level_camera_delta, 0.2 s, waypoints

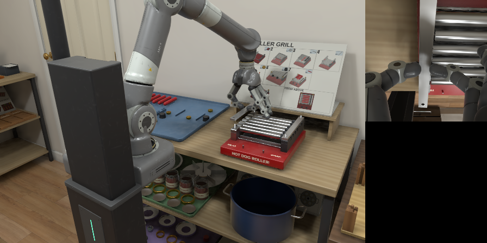R 242 484 1251, 0 100 -1, 82 -1 -58, 12, tips 0 -20 159, 30 95 176, 0 15 161, -30 108 170. Base. Camera 620, -2 39 92, 100 5 0

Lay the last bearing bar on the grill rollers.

R503509496500497499488t500518489i500500500m500472481r500501499 B500500500
